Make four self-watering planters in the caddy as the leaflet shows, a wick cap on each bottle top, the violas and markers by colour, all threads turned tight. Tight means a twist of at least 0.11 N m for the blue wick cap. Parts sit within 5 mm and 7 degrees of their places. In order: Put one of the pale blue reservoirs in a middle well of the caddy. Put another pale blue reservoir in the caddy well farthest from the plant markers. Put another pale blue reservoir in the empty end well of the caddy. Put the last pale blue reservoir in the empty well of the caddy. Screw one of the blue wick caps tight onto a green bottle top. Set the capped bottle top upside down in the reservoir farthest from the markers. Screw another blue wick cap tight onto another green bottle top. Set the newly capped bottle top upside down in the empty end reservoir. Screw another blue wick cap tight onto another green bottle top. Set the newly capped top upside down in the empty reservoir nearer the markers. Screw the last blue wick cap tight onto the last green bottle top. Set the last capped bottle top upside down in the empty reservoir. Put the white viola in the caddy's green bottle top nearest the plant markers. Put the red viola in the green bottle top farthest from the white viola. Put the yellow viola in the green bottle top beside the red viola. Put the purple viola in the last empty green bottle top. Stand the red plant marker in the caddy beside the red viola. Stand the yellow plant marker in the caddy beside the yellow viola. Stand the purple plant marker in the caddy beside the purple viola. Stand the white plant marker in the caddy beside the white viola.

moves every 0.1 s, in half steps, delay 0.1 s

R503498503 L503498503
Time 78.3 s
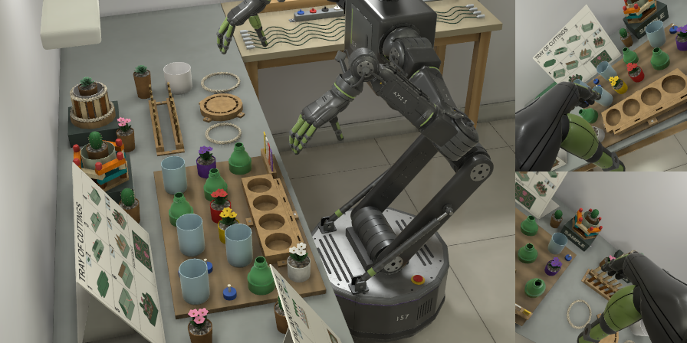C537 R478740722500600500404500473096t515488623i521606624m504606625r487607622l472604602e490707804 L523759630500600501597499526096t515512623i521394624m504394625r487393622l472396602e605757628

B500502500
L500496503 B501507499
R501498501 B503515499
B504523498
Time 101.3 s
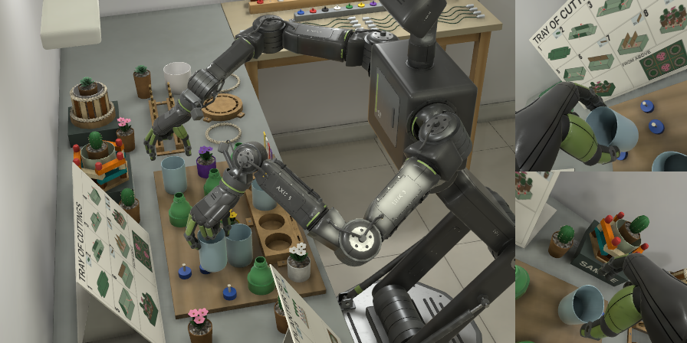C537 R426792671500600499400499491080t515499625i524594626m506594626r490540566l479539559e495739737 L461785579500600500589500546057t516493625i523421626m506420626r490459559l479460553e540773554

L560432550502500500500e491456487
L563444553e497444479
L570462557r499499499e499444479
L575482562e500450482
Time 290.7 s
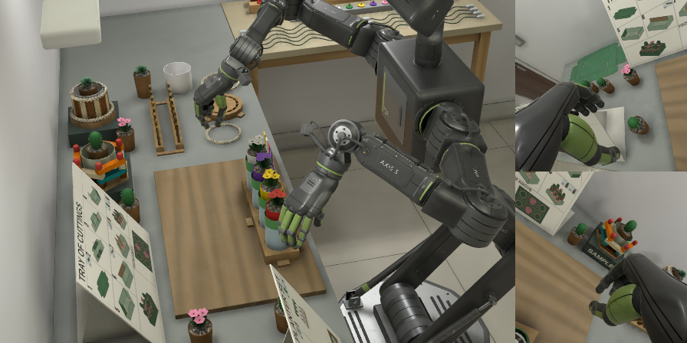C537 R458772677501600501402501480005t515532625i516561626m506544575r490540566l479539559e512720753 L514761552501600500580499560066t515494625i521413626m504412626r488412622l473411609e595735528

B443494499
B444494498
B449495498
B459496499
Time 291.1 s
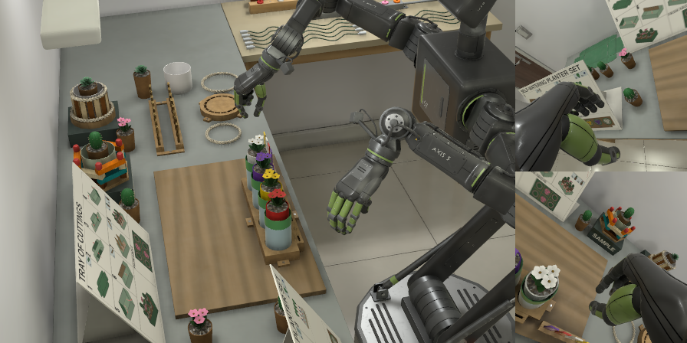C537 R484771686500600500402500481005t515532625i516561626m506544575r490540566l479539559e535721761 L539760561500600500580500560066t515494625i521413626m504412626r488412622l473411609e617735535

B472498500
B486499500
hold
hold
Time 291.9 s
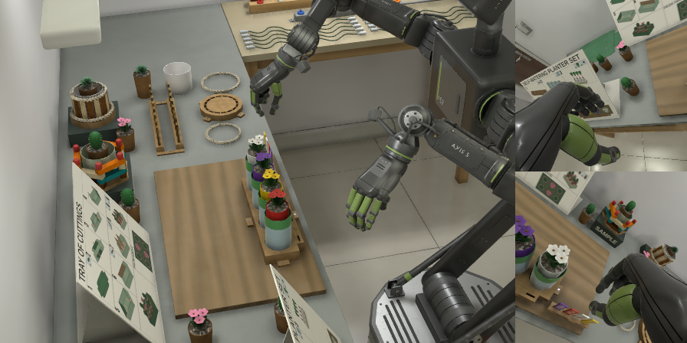C537 R492772688501600500402501481005t515532625i516561626m506544575r490540566l479539559e548721764 L547761564501600500580500560066t515494625i521413626m504412626r488412622l473411609e629735539

hold
hold
R499510506 L500498502
R500522510
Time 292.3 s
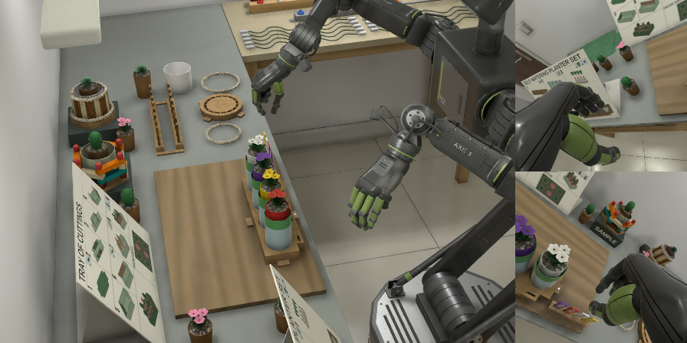C537 R493772688500600500402500481005t515532625i516561626m506544575r490540566l479539559e548721764 L548760564500600500580500560066t515494625i521413626m504412626r488412622l473411609e630735539

R501542513500498500500
R501562513
R499574512
R500576508
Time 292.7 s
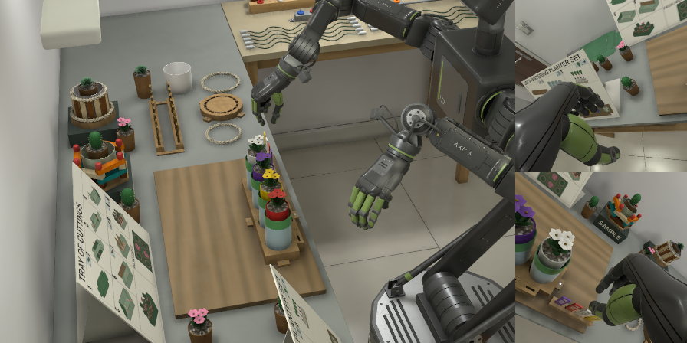C537 R492783691500600500402501480005t515532625i516561626m506544575r490540566l479539559e548725766 L548760564500600500580500560066t515494625i521413626m504412626r488412622l473411609e630735539

R501558504
R501538502
R503516503
hold
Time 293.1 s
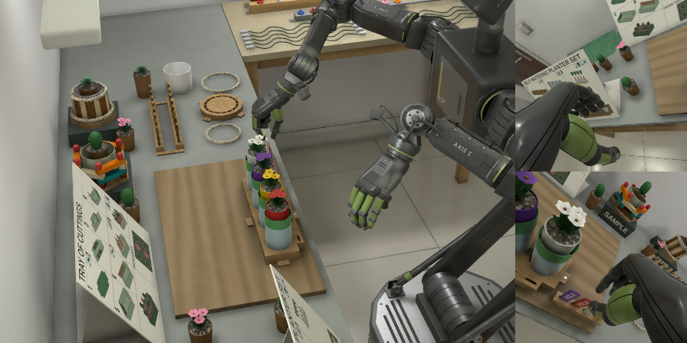C537 R492794691501600500402501480005t515532625i516561626m506544575r490540566l479539559e546731766 L548760564500600500580500560066t515494625i521413626m504412626r488412622l473411609e630735539

R501498502
hold
hold
hold
R504508499500498500500
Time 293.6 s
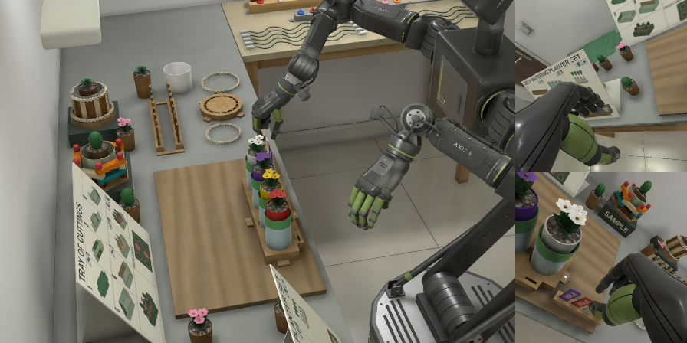C537 R492795692500600500402500480005t515532625i516561626m506544575r490540566l479539559e547731766 L548760564500600500580500560066t515494625i521413626m504412626r488412622l473411609e630735539

R504518499
R504524499
R502526500500500502500
R501520502
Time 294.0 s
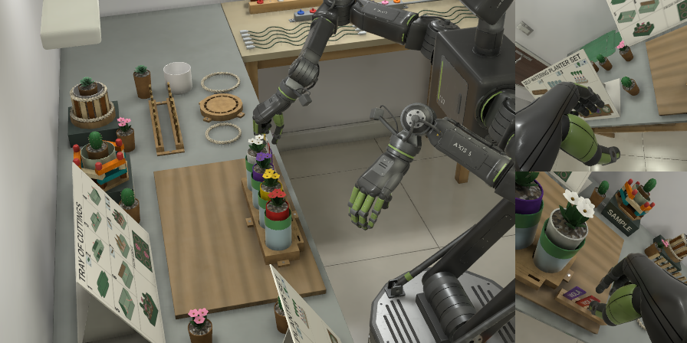C537 R492799691500600500402500479005t515532625i516561626m506544575r490540566l479539559e546733766 L548760564500600500580500560066t515494625i521413626m504412626r488412622l473411609e630735539

R503512503
hold
R502500500
hold
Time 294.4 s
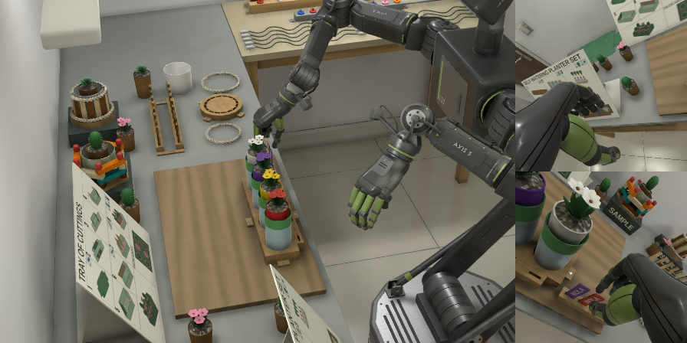C537 R492802691500600500402500479005t515532625i516561626m506544575r490540566l479539559e546735766 L548760564500600500580500560066t515494625i521413626m504412626r488412622l473411609e630735539

hold
Rt500506500i501495500
hold
Rt499506500i500494500
Rt500506500i500495500
Rt500505500i500495500
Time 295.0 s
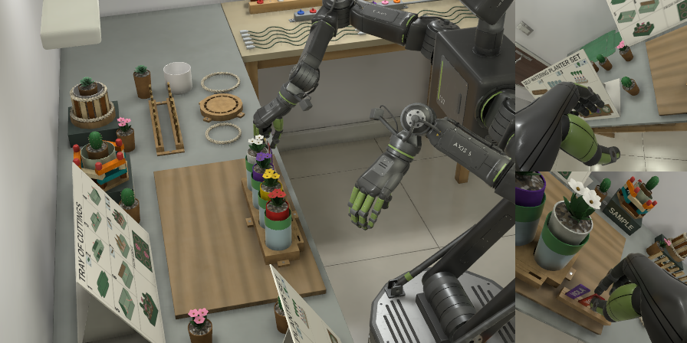C537 R492802691500600500402500479000t515537625i516557626m506544575r490540566l479539559e546735766 L548760564500600500580500560066t515494625i521413626m504412626r488412622l473411609e630735539

Rt500503499
Rt500507497i501492497m500500498r500500498l500500499
Rt501508497m500500497r500500497l501500497
R501496502t501511497i502491497m500500497
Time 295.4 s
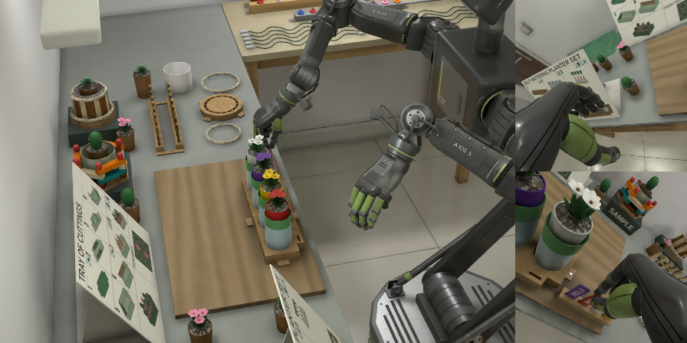C537 R492801691500600500402500479000t515539625i516554626m506544574r490540566l479539559e546735766 L548760564500600500580500560066t515494625i521413626m504412626r488412622l473411609e630735539

R503484503t501510497m500500497r500500497
R508468502499500504500m500500497r500500497l500500498e506484508
R524458502497500512500i501490497m500500497l500500498e513478515
R541456500495502519500m500500497r500500497l500500498
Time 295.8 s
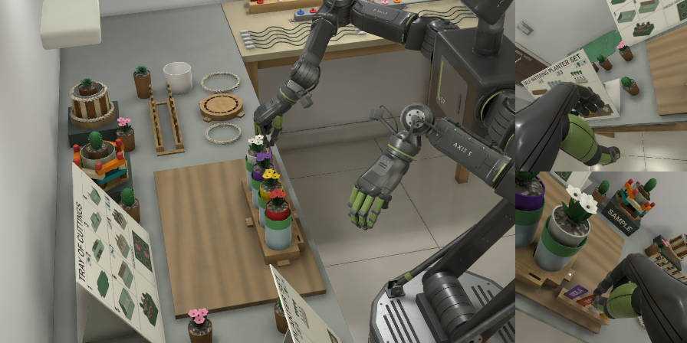C537 R493798691499600500402499479000t515541625i517554626m506544570r490540562l479539556e546733767 L548760564500600500580500560066t515494625i521413626m504412626r488412622l473411609e630735539

R552468480496502524500
R554484456498502526500m500500497r500501498l500501498
R547494425499504522500
R538500404502504519500
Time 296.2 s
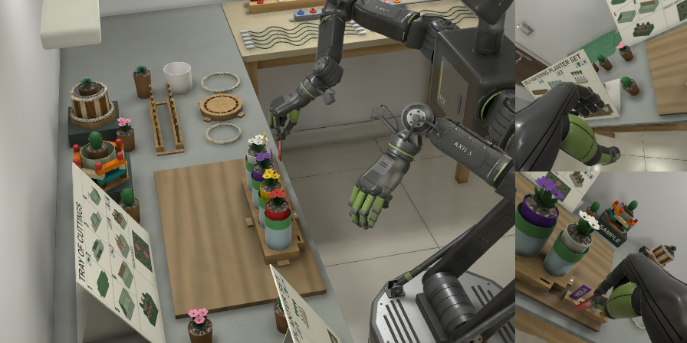C537 R502792686481598498404481481000t514541625i516554626m506544567r491540559l479539554e547732767 L548760564500600500580500560066t515494625i521413626m504412626r488412622l473411609e630735539

R536502395504504517500m500501498r499501499l500501499
R535500397502506517500
R537500398502506517500
R535500399503504515500r500501499
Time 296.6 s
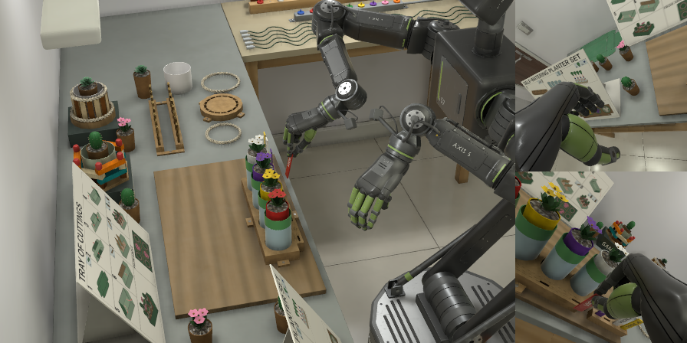C537 R509792664468595500406469484000t514541625i516554626m506545564r490541558l478541552e536733742 L547760564501600500580500560066t515494625i521413626m504412626r488412622l473411609e629735539

R535500399503504515500
R535502399502504517500e512510365
R535502397502504517500e524508366
R535500397502504517500e531536380
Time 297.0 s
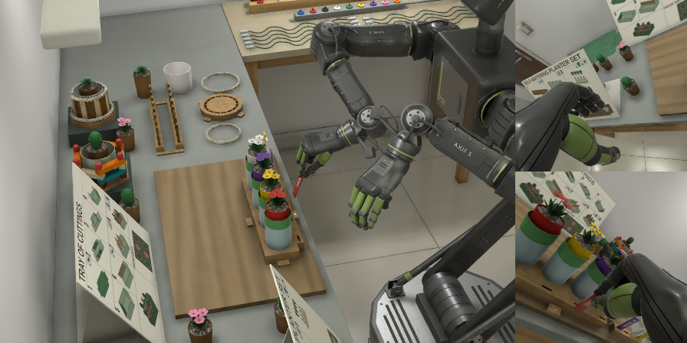C537 R516793641457590503410458487000t514541625i516554626m506545564r490542557l478541552e535736712 L548760564500600500580500560066t515494625i521413626m504412626r488412622l473411609e629735539

R535500397502504517500e539566390 Le500502500
R534502401502504517500e549578399
R526504412501504515500t502508498e552562412
R514508425501504513500e550544430
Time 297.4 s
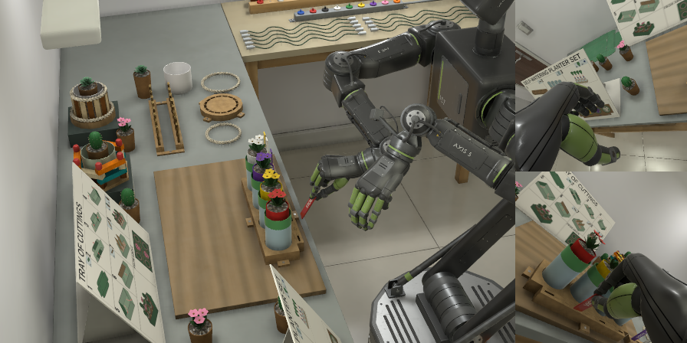C537 R523793618447584508415448489000t514541625i516554626m506545564r490542557l478541552e543747688 L548760564500600500580500560066t515494625i521413626m504412626r488412622l473411609e629734539

R500510449500502508500e538534454
R492506473499500506500e522524477
R492504492
hold
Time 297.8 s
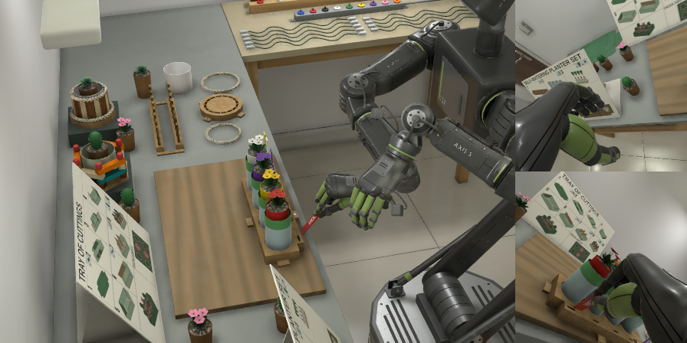C537 R523795606442581510419443491000t515540625i516554626m506545564r490542557l478541552e551755677 L548760564500600500580500560066t515494625i521413626m504412626r488412622l473411609e629735539

hold
hold
R501498502
R503502503498500501500
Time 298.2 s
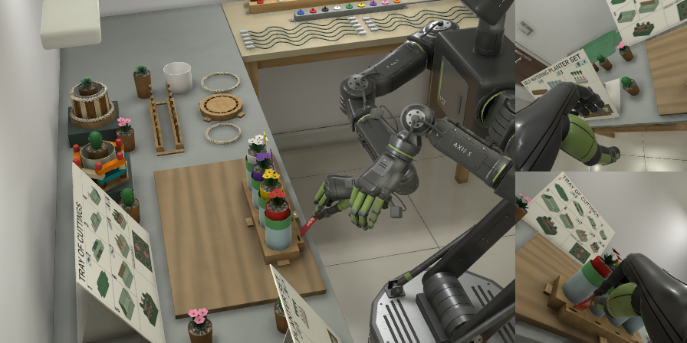C537 R523796606442581509419442491000t515540625i516554626m506545564r490542557l478541552e552756677 L548760564500600500580500560066t515494625i521413626m504412626r488412622l473411609e629735539

R503504503497502505500
R505504505496502507500
R505504505495502505500
R503506505
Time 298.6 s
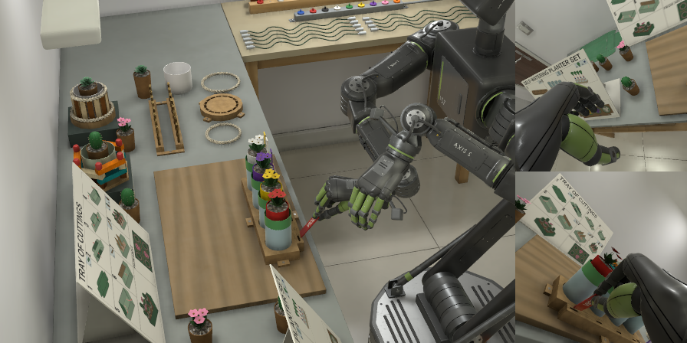C537 R523797606439579508421440492000t515540625i516554626m506545564r490542557l478541552e552756676 L548760564500600500580500560066t515494625i521413626m504412626r488412622l473411609e629735539

R501506504
R501506504
R501506504
R501504504
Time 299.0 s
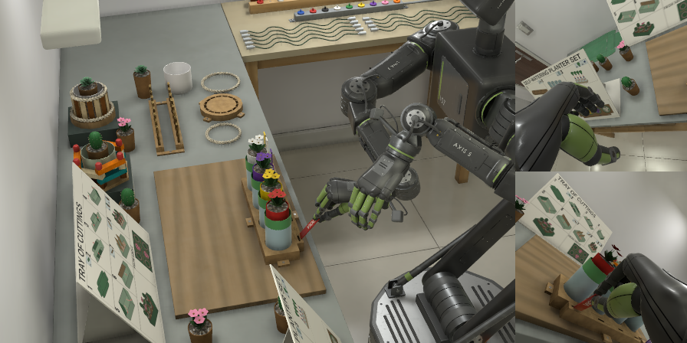C537 R523798606439579507421439494000t515540625i516554626m506545564r490542557l478541552e552757677 L548760564500600500580500560066t515494625i521413626m504412626r488412622l473411609e629735539

R501502502
R501500502
R501500502
hold
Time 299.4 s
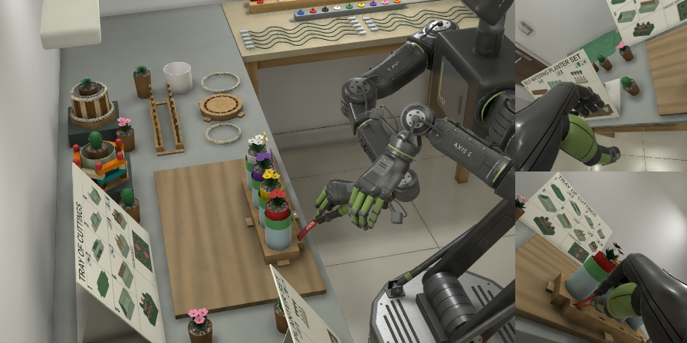C537 R523799606439579507421439494000t515540625i516554626m506545564r490542557l478541552e552758677 L548760564500600500580500560066t515494625i521413626m504412626r488412622l473411609e629735539

hold
R501498502
R501500502
hold
R501502502
R501498502
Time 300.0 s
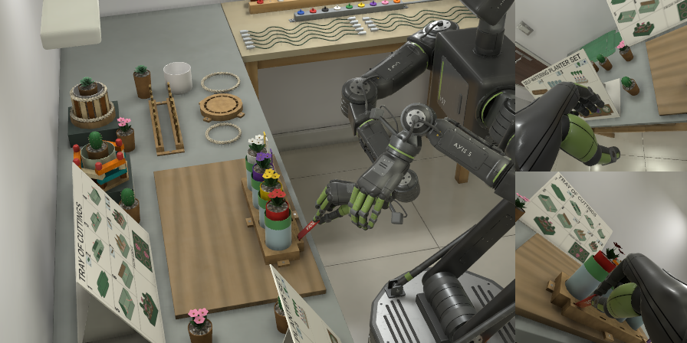C537 R523800606439579507421439494000t515540625i516554626m506545564r490542557l478541552e552758676 L548760564500600500580500560066t515494625i521413626m504412626r488412622l473411609e629735539

hold
hold
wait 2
Rt503509497
R498496501500500498500 L504498501
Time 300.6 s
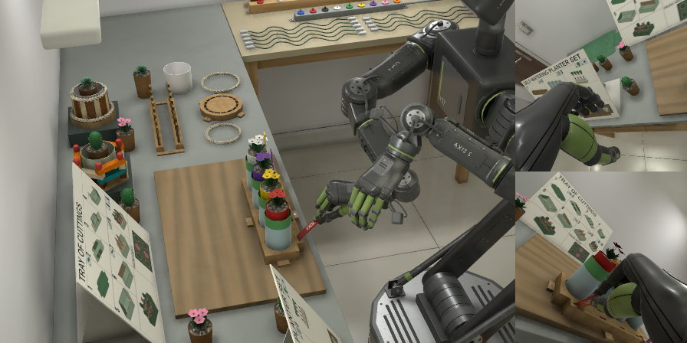C537 R523800606439579507421439494000t515540625i516554626m506545564r490542557l478541552e552758676 L548760564500600500580500560066t515494625i521413626m504412626r488412622l473411609e629735539

R494494499502502492500 L507498498500498500500
R493492496503504488500 L508498494
R493492494503502486500e506508493 L508498494500498500500
R493490496503502488500e504514499 L510498494500498500500
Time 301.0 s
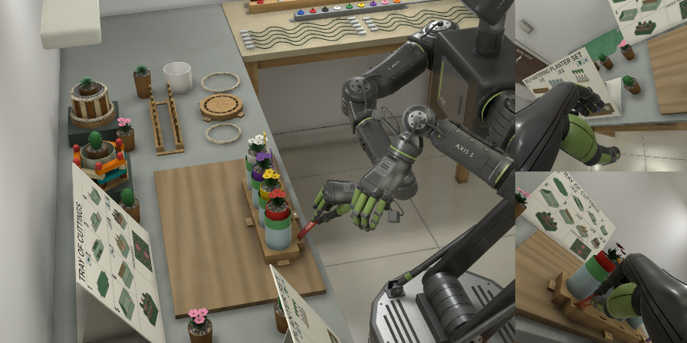C537 R522799605444582510417444494000t515540625i516554626m506545564r490542557l478541552e553757676 L549760563500600500580500561066t515494625i521413626m504412626r488412622l473411609e630735539

R494494499502502490500e504510499 L510498494500496500500
R496494501500502492500 L510500494
R498494500500500492500 L510500494
R496494501499500494500 L510500494500498500500
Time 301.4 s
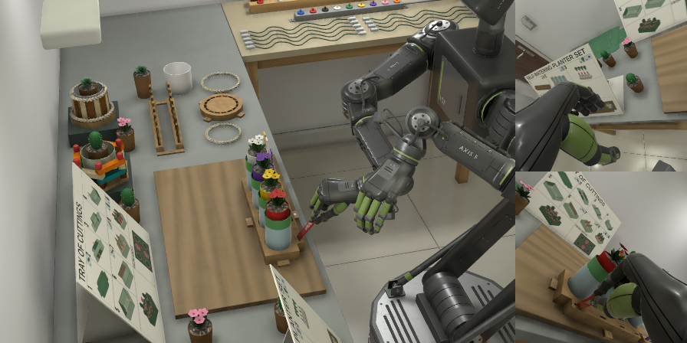C537 R521798605451586511413451495000t515540625i516554626m506545564r490542557l478541552e553759676 L550761561500600500578500562066t515494625i521413626m504412626r488412622l473411609e632736539

R496496501499500494500 L508500494
R496496501502500492500 L507500496500498500500
R496496501502500492500 L507500496500496502500
R496494501499498494500 L510500494
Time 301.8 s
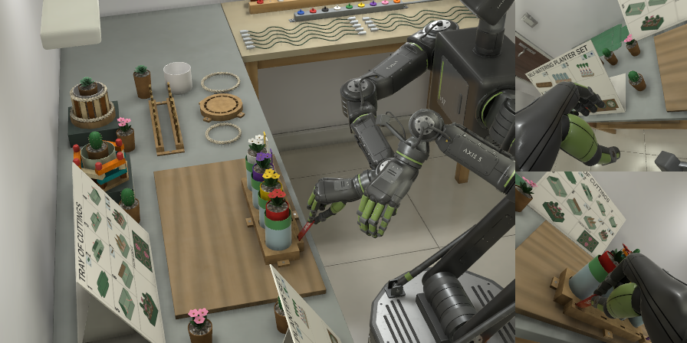C537 R520798604456589512410456494000t515540625i516554626m506545564r490542557l478541552e552758676 L552761559500600500577500564066t515494625i521413626m504412626r488412622l473411609e634736539

R496494501499500494500e499486498 L510500494500498500500
R493496502498500489500e496484501 L510500494
R490496506497498487500 L510500494500498500500
R488494507497498487500 L507500496498496500500
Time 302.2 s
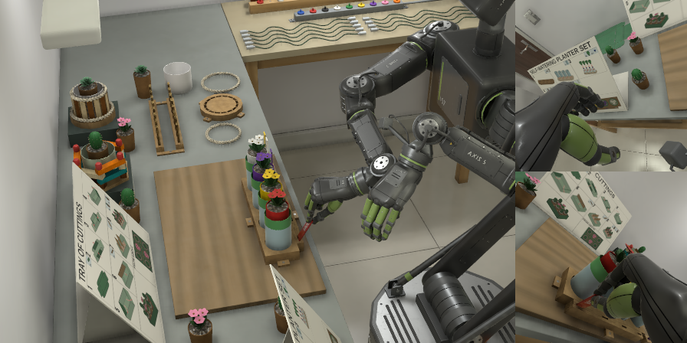C537 R519798604462592511408462494000t515540625i516554626m506545564r490542557l478541552e552755677 L553762557500600500576500565066t515494625i521413626m504412626r488412622l473411609e637738539

R490496508497498487500 L507502496
R492496508494498490500 L507502496500498500500
R494498509491498496500
R494500509490498500500
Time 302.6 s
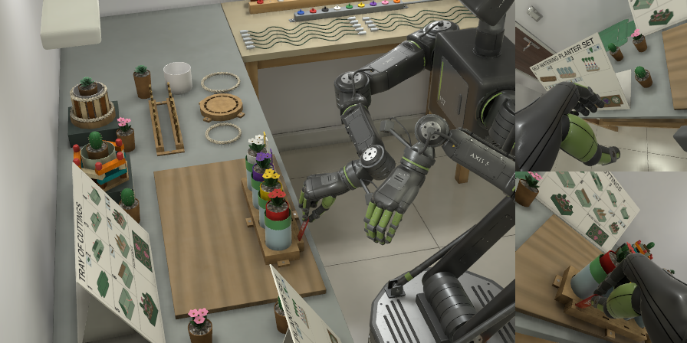C537 R516797605469595507405470493000t515540625i516554626m506545564r490542557l478541552e549755680 L555763555500600500575500566066t515494625i521413626m504412626r488412622l473411609e638738539

R491502510489498502500
R491502510489498502500
R494504509491498504500
R496506507492498506500
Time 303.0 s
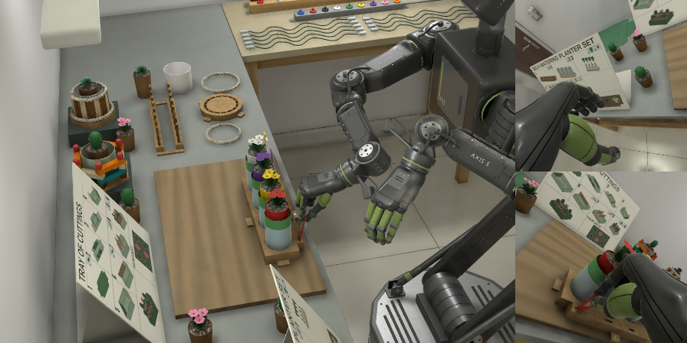C537 R514798606468595499405468494000t515541625i516554626m506545564r490542557l478541552e546756685 L555763555500600500575500566066t515494625i521413626m504412626r488412622l473411609e638738539

R498508508492498506500
R496510507494498507500
R499510506497498505500
R499510504497498503500
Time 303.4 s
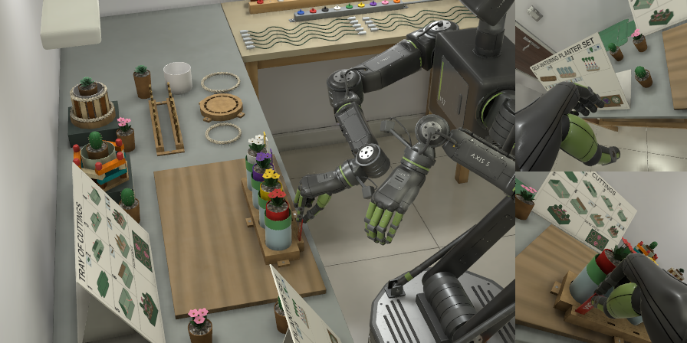C537 R513800607463593494407463494000t515541625i516554626m506545564r490542557l478541552e545757688 L555763555500600500575500566066t515494625i521413626m504412626r488412622l473411609e638738539

R500510502497500503500
R500510502499500504500
R501506502t502508498i502489496
hold
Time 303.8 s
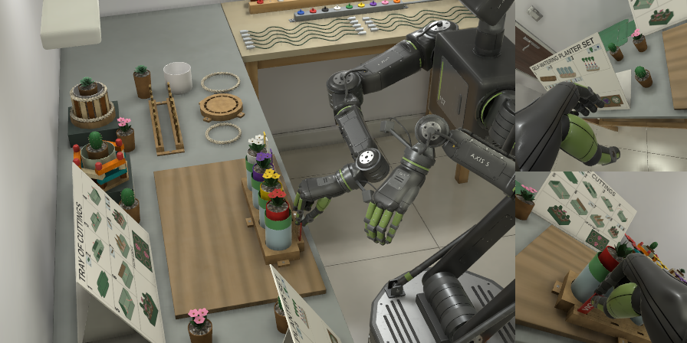C537 R512802607461592493408461494000t515541625i516555626m506545564r490542557l478541552e545759689 L555763555500600500575500566066t515494625i521413626m504412626r488412622l473411609e639738539

hold
R501500502t501507498
Rt501503499i501495499
Rt500499500i499500500
Rt500497500i500502500
Rt500495500i499503499
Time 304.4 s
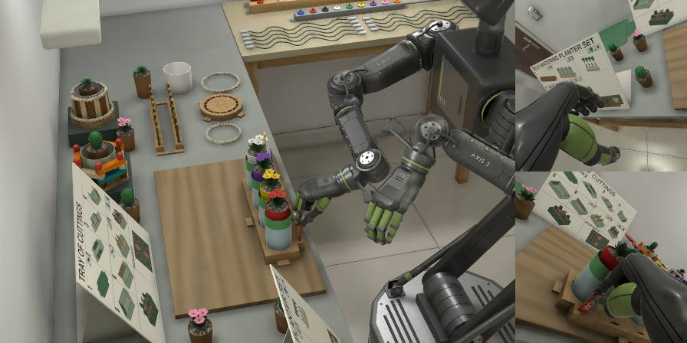C537 R513802607461592493408461494000t515541625i516556627m506545564r490542557l478541552e545759689 L555763555500600500575500566066t515494625i521413626m504412626r488412622l473411609e639738539

Rt500491500i499508499m500499503r500500502l500500502
Rt500492499i499510498m500499506r500499504l500499504
Rt500495499i499507497m500500506l500499503
Rt500499500i500501499l501498503
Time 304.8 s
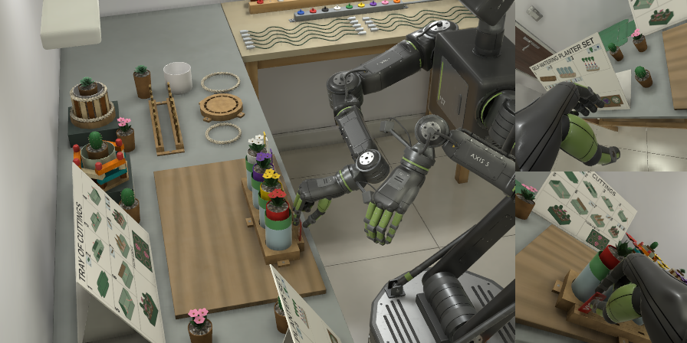C537 R513803607461592493408461494004t515533625i515561626m506544567r490542559l478541554e545759689 L555763555500600500575500566066t515494625i521413626m504412626r488412622l473411609e638738539

Rm500500502r500500502l501499503
Rm500500502r500500502l501499503
Rm500500502r500500502
Ri500499500m500500502r500500502l500500502
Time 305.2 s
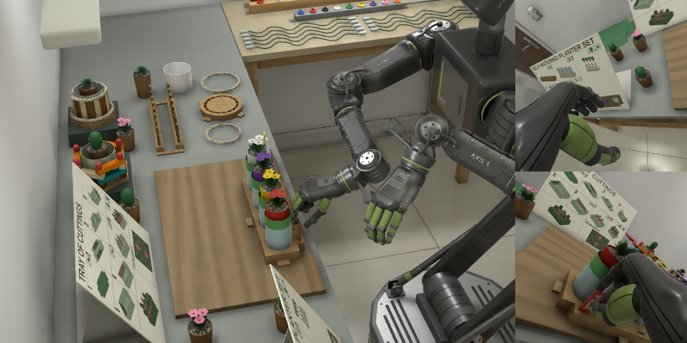C537 R513802607461592493408461494006t515532625i515562625m507544571r490541563l479539558e545759689 L555763555500600500575500566066t515494625i521413626m504412626r488412622l473411609e639738539

R501496502r500500502
R503494503m500500502
R511482505500498500500r500499501
R520466509502494499500m500499501r500499501
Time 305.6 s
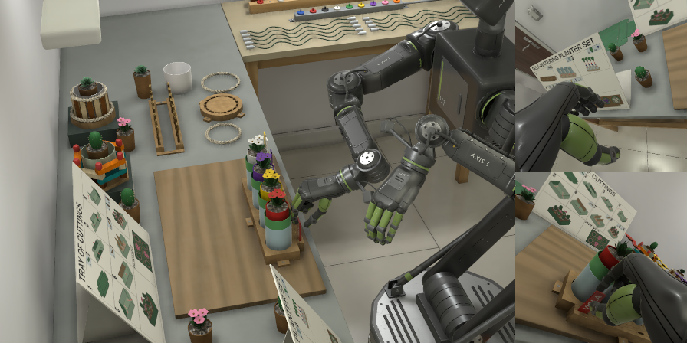C537 R513802607461592493408461494006t515532625i515562625m507544573r490541565l479539559e545759689 L555763555500600500575500566066t515494625i521413626m504412626r488412622l473411609e639738539

R526458521503488495500
R528458538506484491500
R516468562506486491500
R499482582504492493500e469474577
